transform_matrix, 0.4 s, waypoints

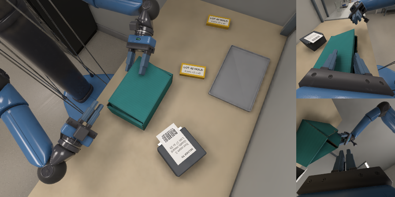R 437 -138 146, 0 100 0, -78 0 63, 10. L 464 50 114, 21 -88 -43, -95 -8 -30, 51. Base. Camera 712 -209 679, -24 30 -92, 87 50 -7
right matrix: -0.627 -0.779 -0.004 0.437 -0.002 -0.004 1.000 -0.138 -0.779 0.627 0.001 0.146; gripper: 0.010
left matrix: -0.234 -0.950 0.206 0.464 -0.467 -0.076 -0.881 0.050 0.853 -0.302 -0.426 0.114; gripper: 0.051
base: 0.000 0.000 0.000

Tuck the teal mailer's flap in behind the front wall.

right matrix: -0.628 -0.778 -0.007 0.438 -0.002 -0.007 1.000 -0.138 -0.778 0.628 0.002 0.145
left matrix: -0.251 -0.944 0.215 0.463 -0.468 -0.076 -0.881 0.050 0.848 -0.322 -0.422 0.108; gripper: 0.050
